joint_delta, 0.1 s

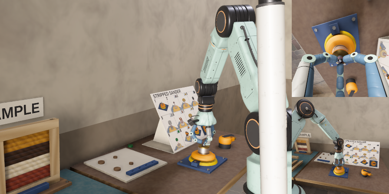R joints 42 25 112 3 36 0, 321 -321 935, -2 -5 -100, 72 -70 2, 15, tips 0 -16 131, 14 8 132, -13 7 133. Torso joints 288. Base. Camera -204 850 1365, 57 -80 -18, -81 -59 3

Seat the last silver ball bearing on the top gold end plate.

R500502500500498500485t500516487i478487480m524486476 B500500500
